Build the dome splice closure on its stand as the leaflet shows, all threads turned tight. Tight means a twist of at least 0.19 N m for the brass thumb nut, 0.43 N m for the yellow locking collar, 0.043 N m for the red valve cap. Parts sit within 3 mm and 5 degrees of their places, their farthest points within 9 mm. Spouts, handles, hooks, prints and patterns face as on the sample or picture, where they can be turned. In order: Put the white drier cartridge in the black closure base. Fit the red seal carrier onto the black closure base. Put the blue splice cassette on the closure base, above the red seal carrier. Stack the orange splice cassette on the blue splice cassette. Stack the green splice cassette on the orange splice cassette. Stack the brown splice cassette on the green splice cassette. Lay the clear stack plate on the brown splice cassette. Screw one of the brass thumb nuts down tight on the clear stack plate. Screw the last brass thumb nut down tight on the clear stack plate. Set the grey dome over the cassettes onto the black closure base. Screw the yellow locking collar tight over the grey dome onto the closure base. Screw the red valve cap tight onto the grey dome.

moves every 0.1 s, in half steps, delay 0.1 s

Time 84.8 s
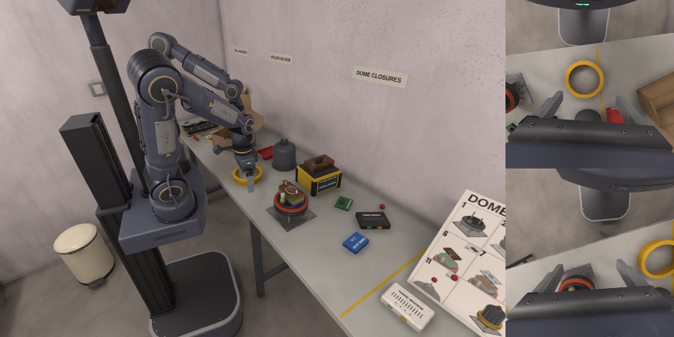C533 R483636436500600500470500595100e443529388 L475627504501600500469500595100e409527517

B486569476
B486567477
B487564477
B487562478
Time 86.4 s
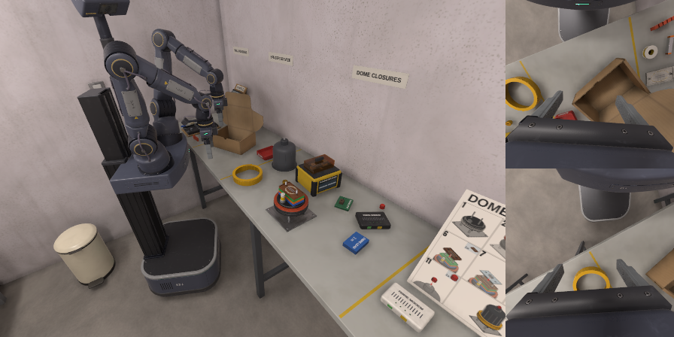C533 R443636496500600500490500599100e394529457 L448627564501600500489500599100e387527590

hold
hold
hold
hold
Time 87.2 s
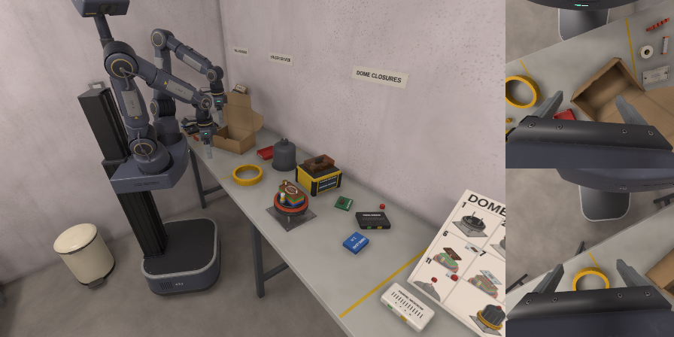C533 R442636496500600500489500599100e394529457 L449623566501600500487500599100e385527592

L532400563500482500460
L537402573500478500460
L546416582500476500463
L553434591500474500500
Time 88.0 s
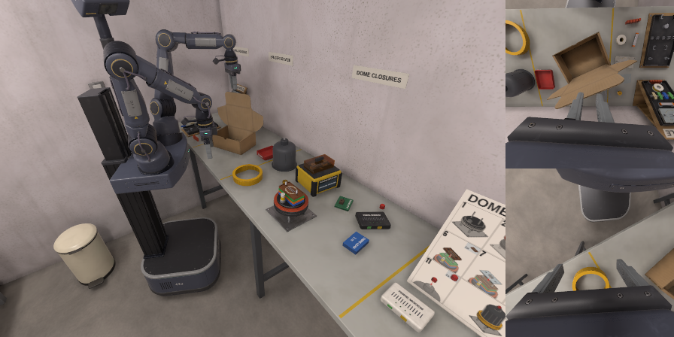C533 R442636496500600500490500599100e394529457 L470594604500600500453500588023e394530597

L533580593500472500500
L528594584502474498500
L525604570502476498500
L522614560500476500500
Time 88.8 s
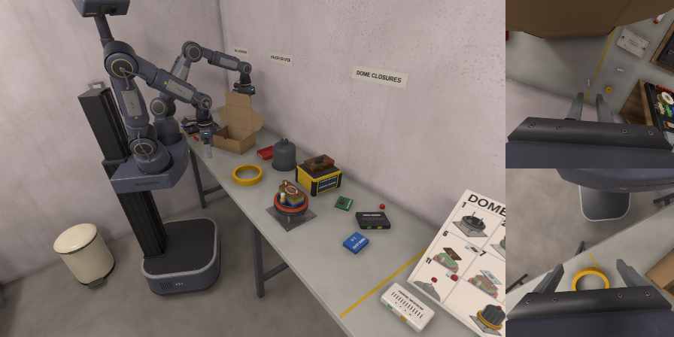C533 R442636496500600500489500599100e393529457 L482635633500600500426500567023e418544602

L510584523
L507552513
L501524506
L498506502
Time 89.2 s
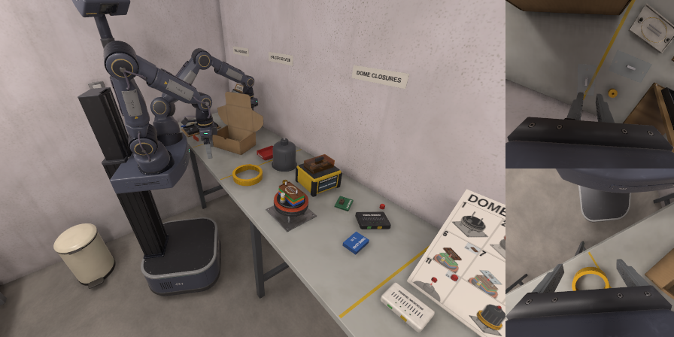C533 R442636496500600500489500599100e393529457 L485654639500600500422500562023e426554606

L498498498
hold
hold
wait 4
L499512494500498500500
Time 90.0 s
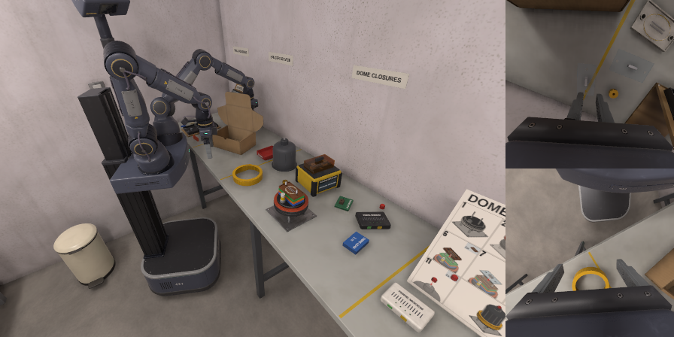C533 R442636496500600500489500599100e393529457 L485655639501600500422501562023e427554606

L501528488
L500544482500498502500
L500550480
L501546486
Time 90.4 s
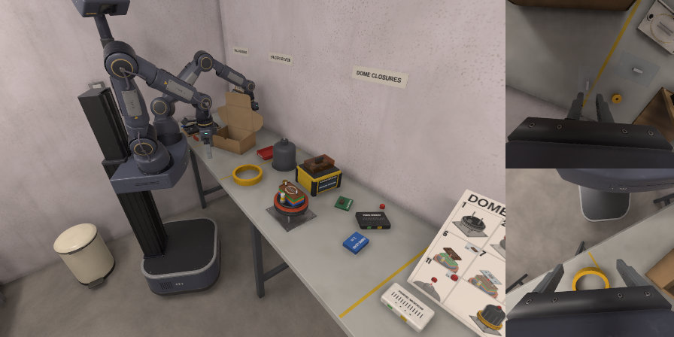C533 R442636496500600500489500599100e393529457 L485660637500600500421500561023e429557605

L499532494
L498516498
hold
hold
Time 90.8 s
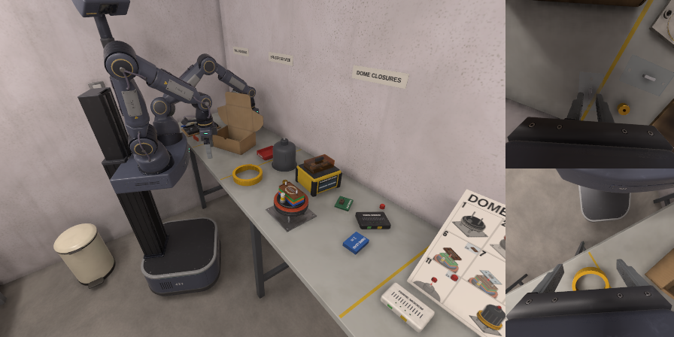C533 R442636496500600500489500599100e393529457 L485668635499600500421500561023e432560605

hold
L498508502
L500520502502500498500
L500524502
L498520500
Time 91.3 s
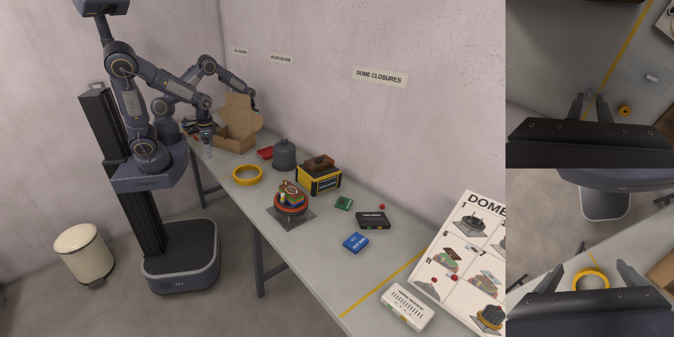C533 R442636496500600500489500599100e393529457 L485670635500600500421500561023e433561605

L498512500500500500500
hold
hold
L498498498500500500477
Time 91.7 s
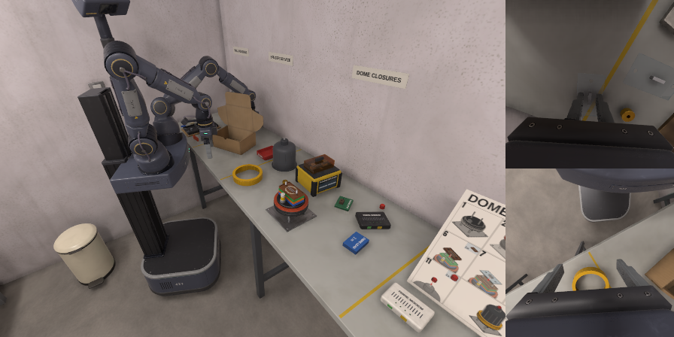C533 R442636496500600500489500599100e393529457 L485673635500600500421500561023e434563606

hold
hold
hold
hold
hold
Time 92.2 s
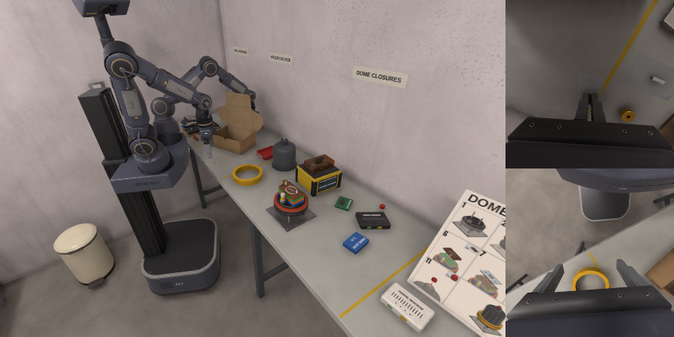C533 R442636496500600500489500599100e393529457 L485673635500600500421500561005e434563606

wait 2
L498480500
L498458500
L498428498500498500500
L496402496500496500500
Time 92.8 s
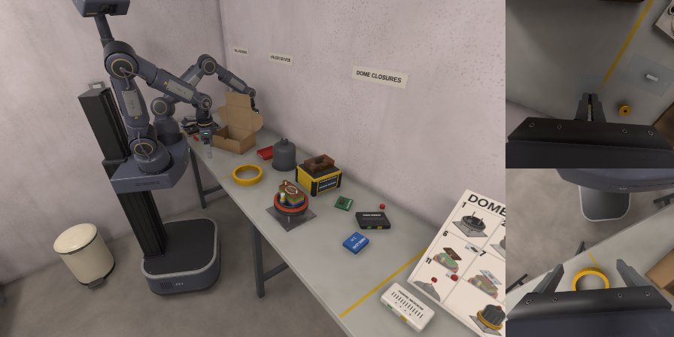C533 R442636496500600500489500599100e393529457 L485665635500600500421500561005e431558605

L495384494500494500500
L495372492500494500500
L493376489500494502500
L492374485500492500500
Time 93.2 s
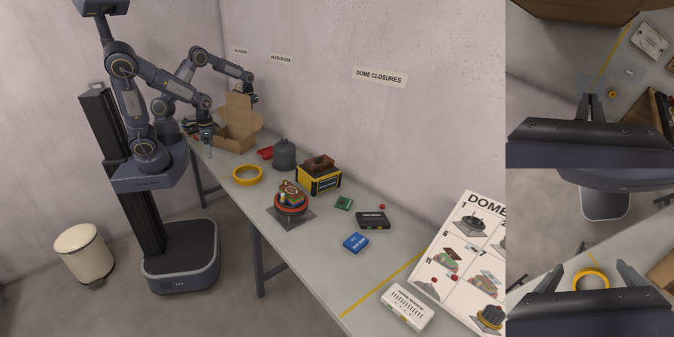C533 R442636496500600500489500599100e393529457 L485642634500600501418500558005e423549602

L488376479500490500500
L485374471500490500500e457462476
L478382460500492502500
L475386448500492500500
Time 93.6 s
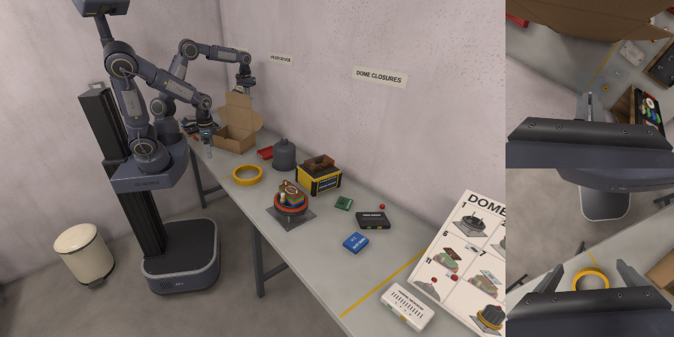C533 R442636496500600500490500599100e394529457 L482615629501600501415500552005e413540598

L467400435500490500500
L460408422500490500500
L455430408498490502500
L450450398498490502500
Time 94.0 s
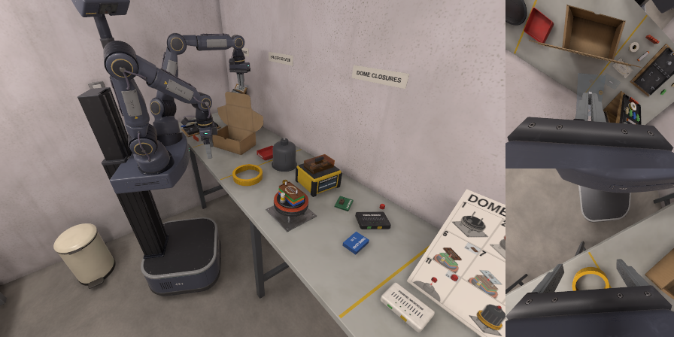C533 R442636496500600500490500599100e394529457 L475594614501600501411500546005e401532594

L449480392500490500500
L447506389500490500500
L447528389498492500500
L447544393498492500500
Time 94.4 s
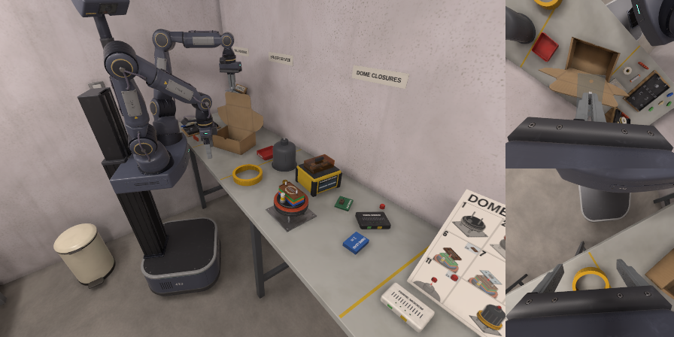C533 R442636496500600500489500599100e394529457 L463593587500600501408500538005e384526591

L448562401500492500500
L453574412500492500500
L458586424498492500500
L463596433498492500500e510500461
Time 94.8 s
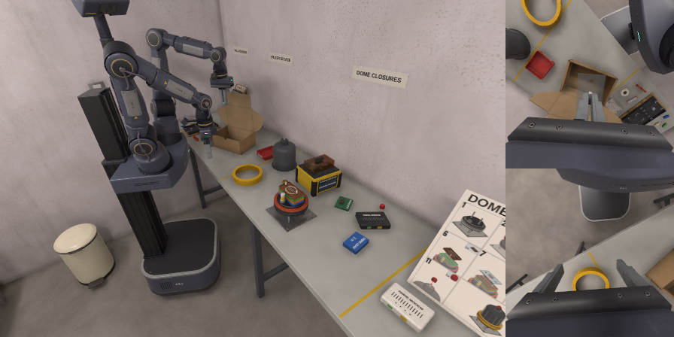C533 R442636496500600500490500599100e394529457 L454606570500600501406500533005e381525589

L466604439500492500500
L470606443500494500500
L473602450498496500500
L476596458
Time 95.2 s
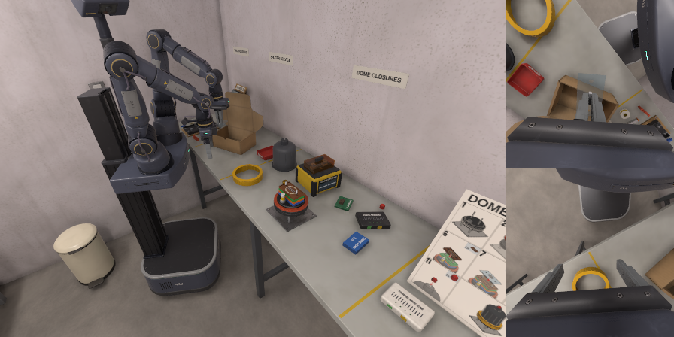C533 R442636496500600500490500599100e394529457 L447629556500600501404499529005e385526579

L481574468498498498500
L488548479
L493522493
L496506498500500500500
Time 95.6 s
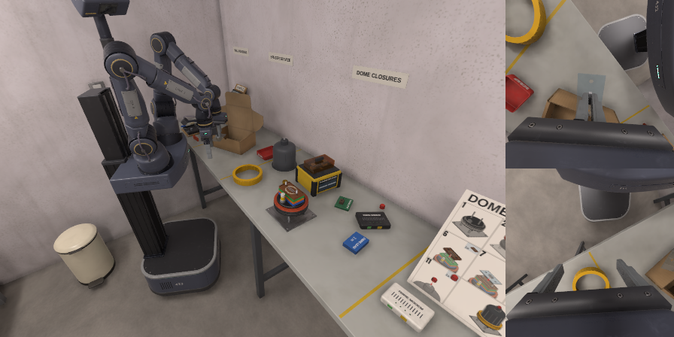C533 R442636496500600500489500599100e394529457 L444644550500600500404500527005e392529569

hold
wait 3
L498500502
L498500504
hold
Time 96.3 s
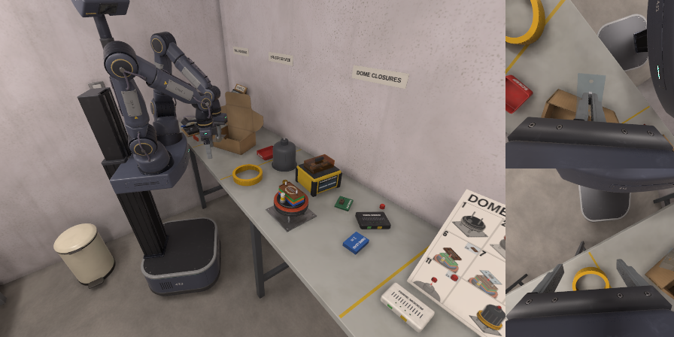C533 R442636496500600500489500599100e394529457 L444644550500600500404500527005e393529569

hold
hold
B500501502
B500503510
B500506521
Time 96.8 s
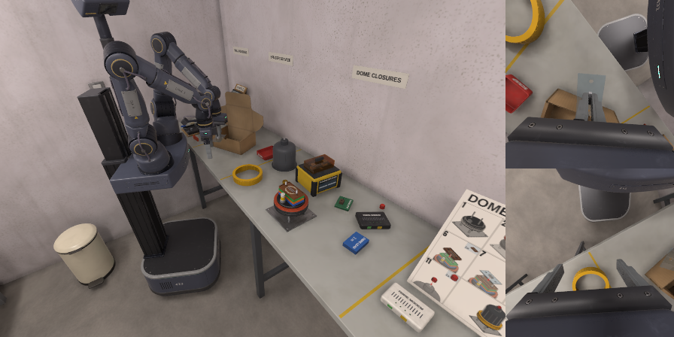C533 R442636496500600500489500599100e394529457 L444644551500600500404500527005e392529569

B500510531
B500513540
B500515550
B499518560
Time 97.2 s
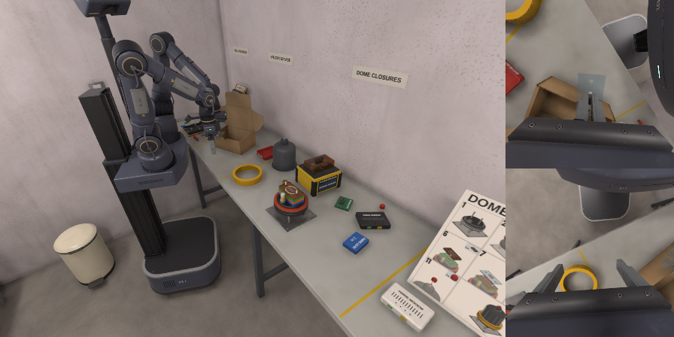C533 R445636510500600500479500598100e402529468 L441644565500600500401500517005e386529579

L498498500 B499520566
B499521570
B499523576
B499524579
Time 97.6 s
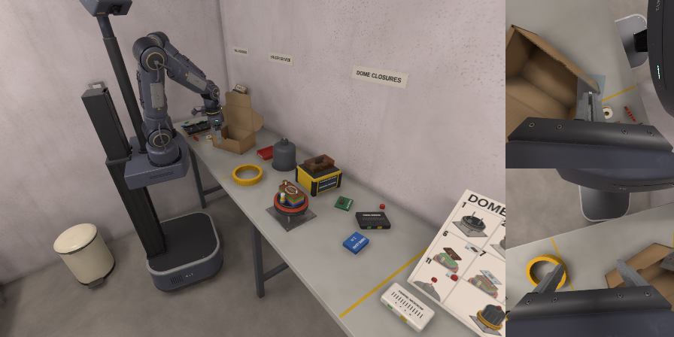C533 R446636533500600500462500592100e410529482 L432644586500600500400500499005e377529590

B499525581
B498524579
B498524578
B499522573
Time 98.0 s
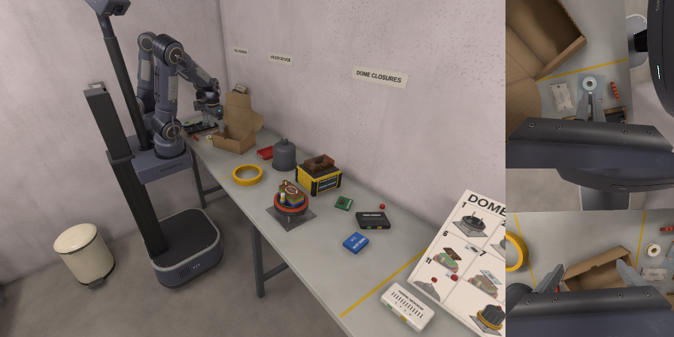C533 R440636565500600500441500581100e418529507 L414644613500600500403500475005e360529603

B499521568
B499519563
B500516553
B500514545
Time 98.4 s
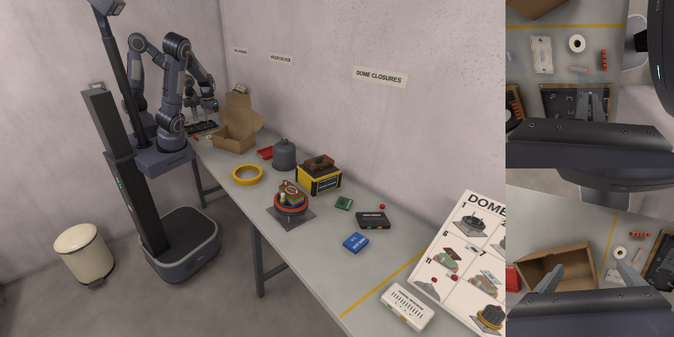C533 R429636591500600500425500566100e419529529 L394644632500600500410500455005e343529611

B500511538
B500508527
B500505515
hold
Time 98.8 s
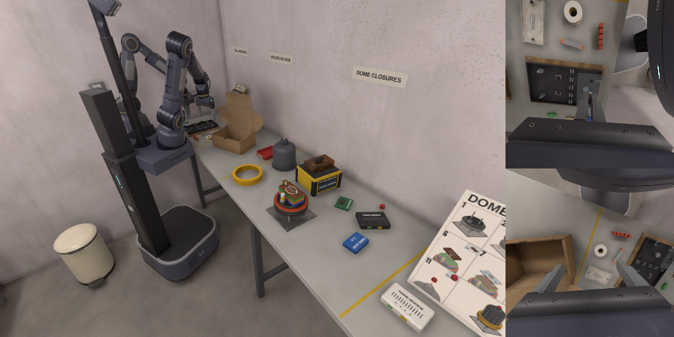C533 R421636604500600500418500557100e419529541 L381644641500600500416500445005e333529614

hold
hold
hold
hold
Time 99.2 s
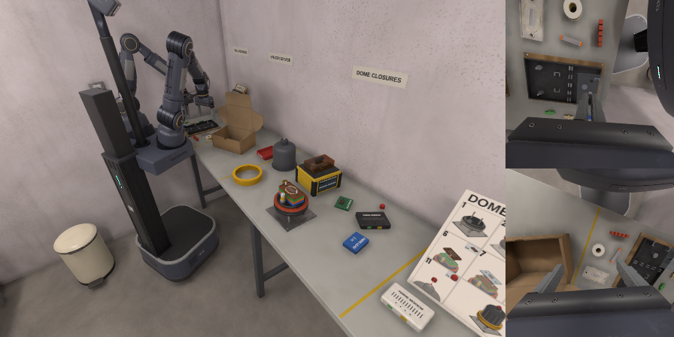C533 R421636604500600500418500557100e418529542 L380644641500600500417500445005e332529614

R507480507500500500460
R516460519500500500460
R525436534500500500460
R533418547
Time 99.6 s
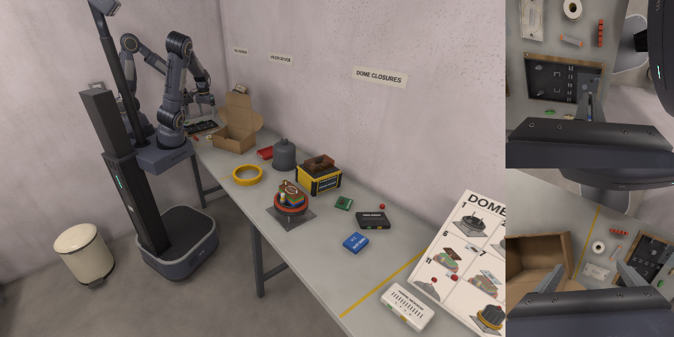C533 R423632606500600500418500557100e418529542 L380644641500600500417500445005e333529614

R524422560500498500460
R515440569500498500460
R517474573500498498473
R529506571500498498500
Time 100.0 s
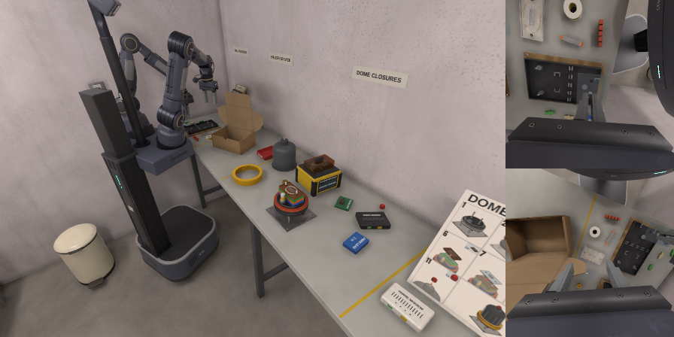C533 R428616619499600500417500556060e419530546 L380644641500600500417500445005e333529614

R551540565500496500500
R570564557502496500500
R580578552502496500500
R581580546502496500500
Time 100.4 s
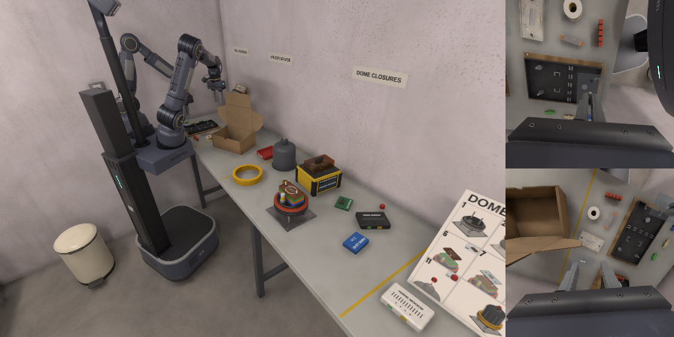C533 R439624634500600500416500554041e426534563 L380644641500600500417500445005e332529614

R581584544502496498500
R581582542502496498500
R581584542500496498500
R581588542500496500500
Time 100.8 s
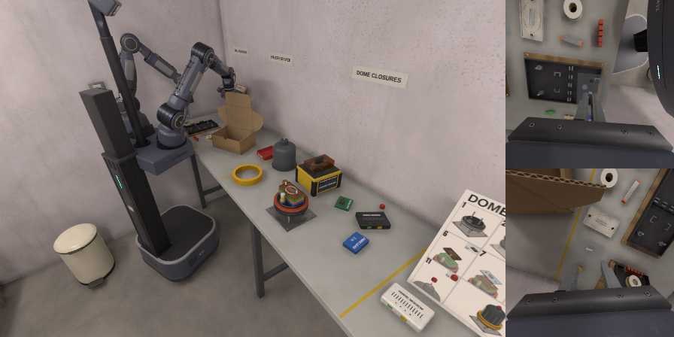C533 R457642644500600500414500551041e436546578 L380644641500600500417500445005e332529614

R570586537502496500500
R557578531
R534562519
R513542507
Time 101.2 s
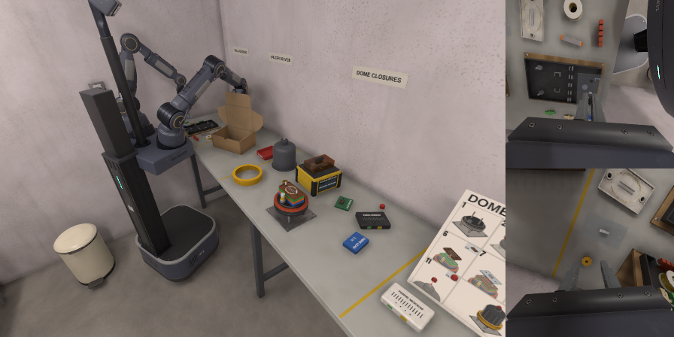C533 R473660652499600500413500549041e445563590 L380644641500600500417500445005e332529614

R500520500
R498504498
hold
hold
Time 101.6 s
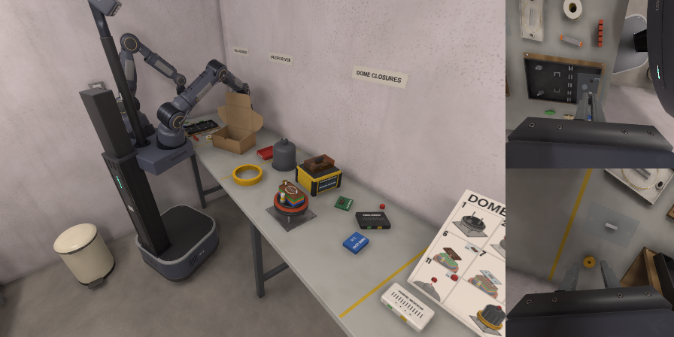C533 R475666653500600500413500549041e446567592 L380644641500600500417500445005e332529614

hold
hold
hold
R496498500
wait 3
R500510496500498498500
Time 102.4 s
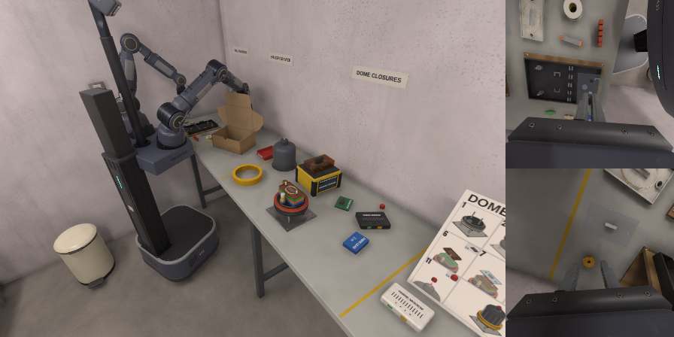C533 R474666653500600500413500549041e446567592 L380644641500600500417500445005e332529614

R500522496
R500526496
R500520498
R500510498
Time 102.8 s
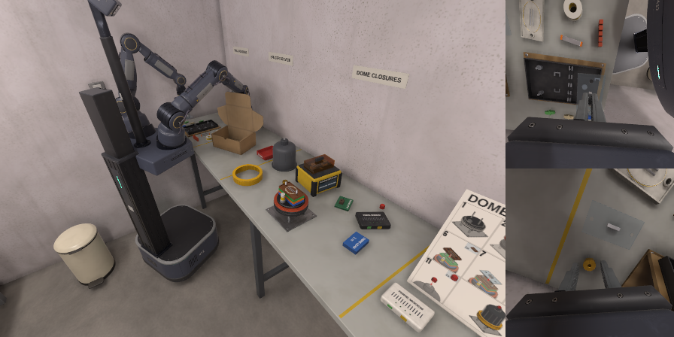C533 R474670652500600500412500548041e447568593 L380644641500600500417500445005e332529614

hold
R498498498
R498498498500500500460
hold
R498498500
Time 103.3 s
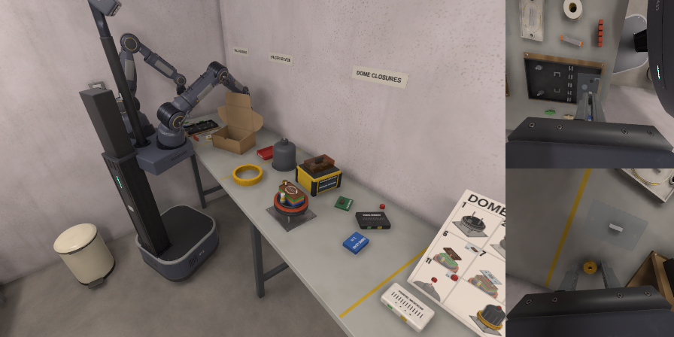C533 R475672652500600500412500548041e447569593 L380644641500600500417500445005e332529614

hold
hold
hold
hold
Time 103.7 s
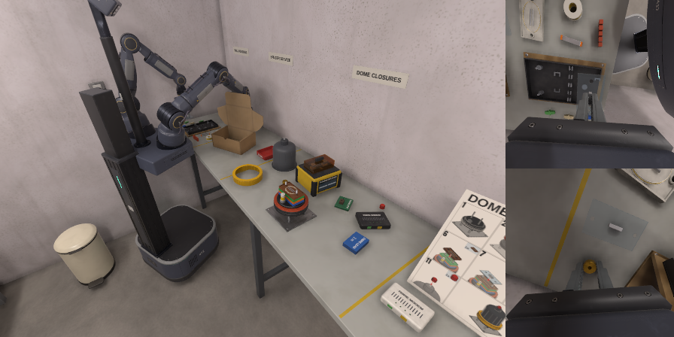C533 R475672652500600500412500548024e447569593 L380644641500600500417500445005e332529614

hold
R498482498 L498496498500514500500
R496462498500496500500 L498494498500530500500
R490434501500480500500 L498492500500552500500
R482412502500458500500 L498490500500574500500
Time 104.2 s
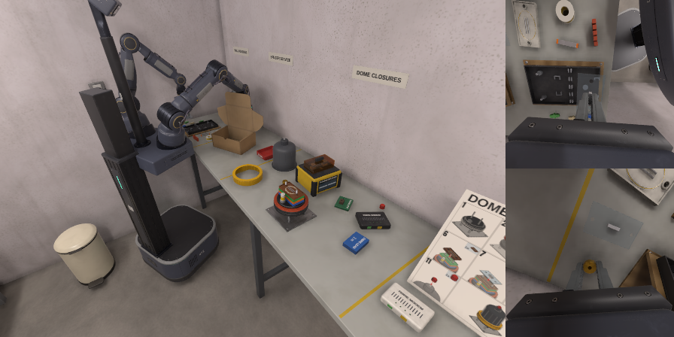C533 R474667652500600500411500546024e446567592 L380643641500600500409500458005e331529615

R474392505500436500500 L496490498500588500500
R470386505498422500500 L496490498500594500500
R470384505498414500500 L498492498500598500500
R470386505500408500500 L500492500500600500500
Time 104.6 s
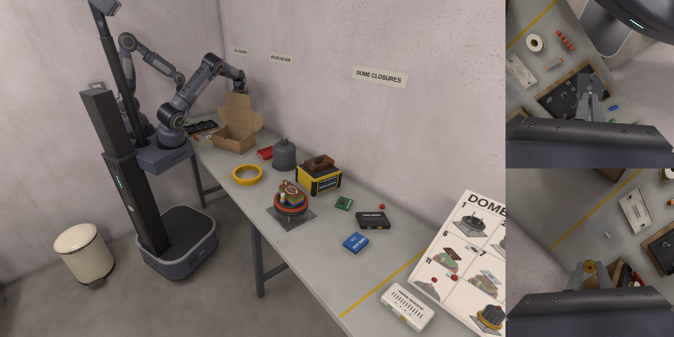C533 R468641654500600500401500489024e443556584 L380641641500600500406500533005e326529622

R470386505500404500500e494478477 L498492500500600500500
R470390505500406500500 L498492498500598500500
R470388505500410500500 L498492498500598500500
R468384505500412500500 L498490498500600500500
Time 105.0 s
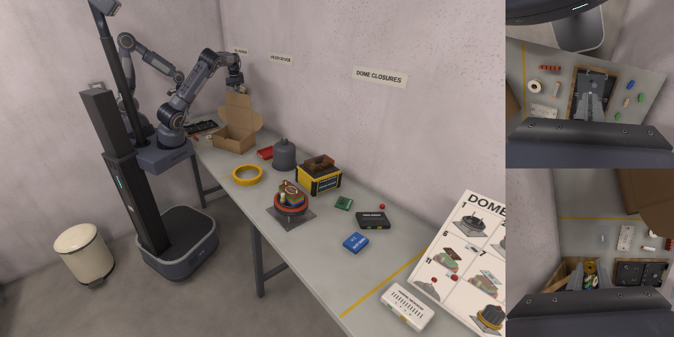C533 R463619655500600501426500433024e441552580 L380640641500600500445500584005e323529627

R470388505500426500500 L498490498500600500500
R474400505498440500500 L498492500500600500500
R480426502498464500500 L498492500500594500500
R488454501500486500500 L498490498500584500500
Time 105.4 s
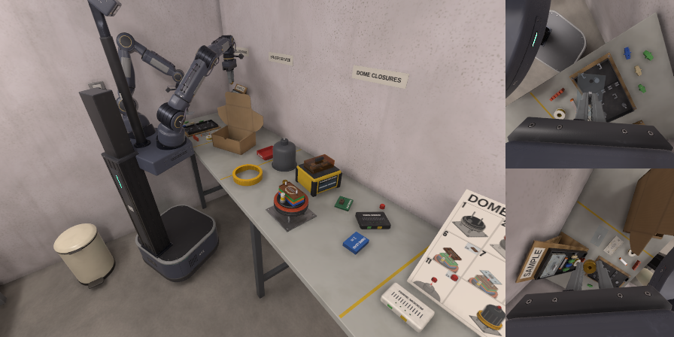C533 R458597656500600500468500405024e437549581 L380638641500600500516500599005e320530632

R494476499 L500490498500566500500
R496492498 L500492498500542500500
L500494498500522500500
L498498498
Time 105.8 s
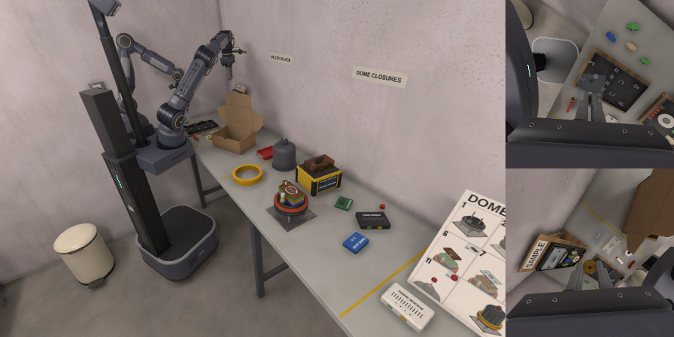C533 R457592656500600500471500404024e436548582 L380636641500600500556500583005e318531635

hold
hold
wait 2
B499497498
B498489491
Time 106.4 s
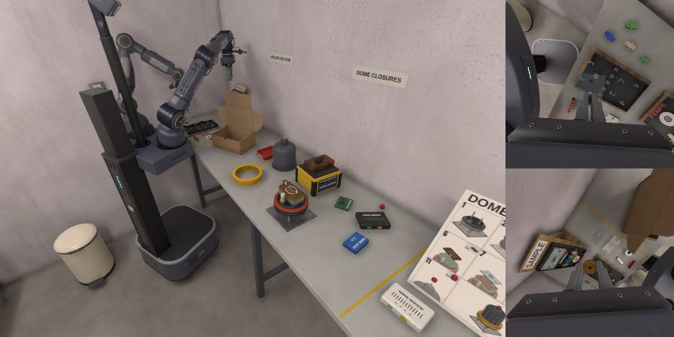C533 R457592656500600500471500404024e436548582 L380636641500600500557500582005e317531635

B495478482
B492467472
B489457464
B487449457
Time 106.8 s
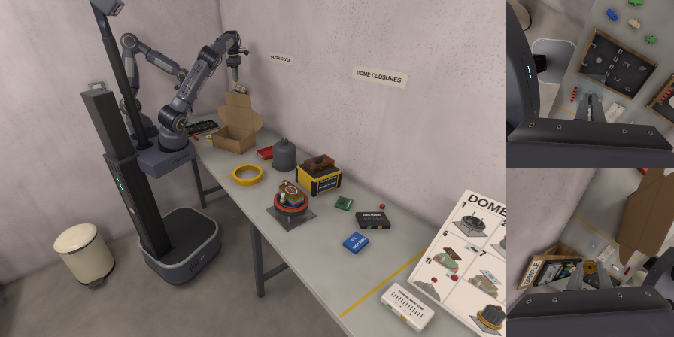C533 R470592640500600500464500407024e443548570 L392637630500600500562500578005e327531629

B485444453
B484439448
B483437446
B483439448
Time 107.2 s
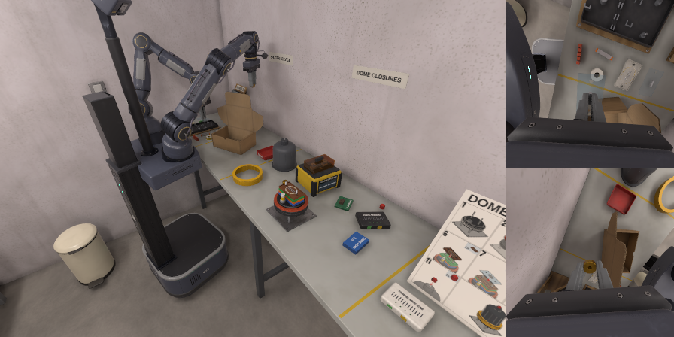C533 R496592600500600500451500413024e458548536 L418636601500600500573500568005e352531610

B484440449
B486445453
B488453460
B490461467
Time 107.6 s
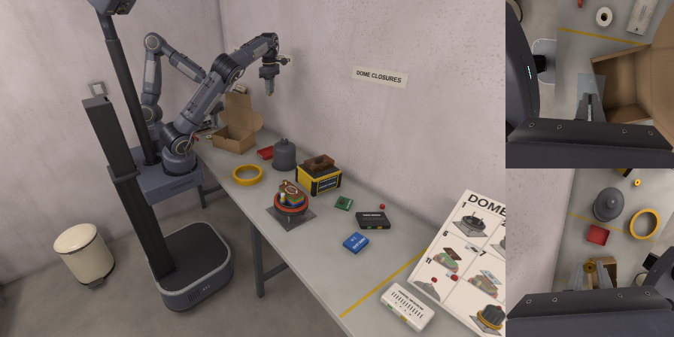C533 R517592555499600501439500421024e470548498 L440636568500600500582500557005e376531587

B493473477
B496483486
R496498504498500498500 B498493495
B500494499
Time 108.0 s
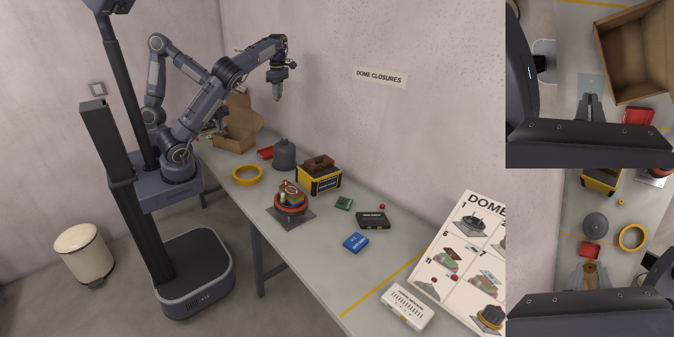C533 R523592536500600500434500425024e473548478 L447636554500600500586500552005e387531574

R496498500 B500487500
B500476500
B500468500
B501460500
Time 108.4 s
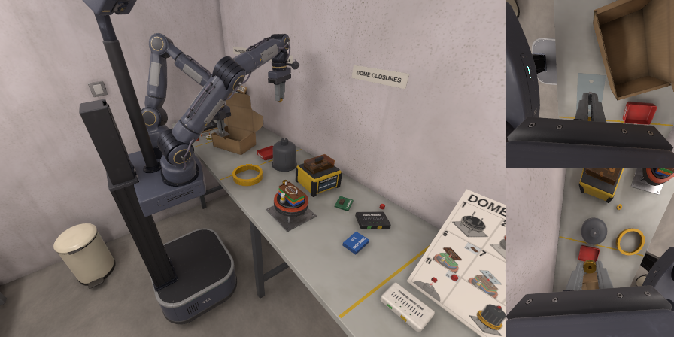C533 R526592531500600499434500425024e476548473 L450637548500600500586500552005e390531569

B501453500
B500447500
B500441500
B500437500
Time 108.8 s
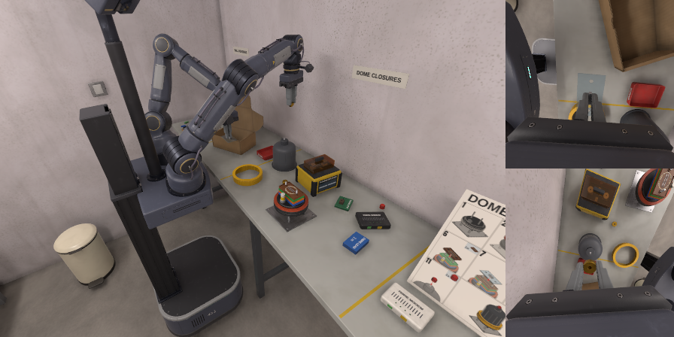C533 R537592513500600500434500425024e486548456 L461637530500600500586500551005e400531552

B500433500
B500433500
B501432500
B501429500
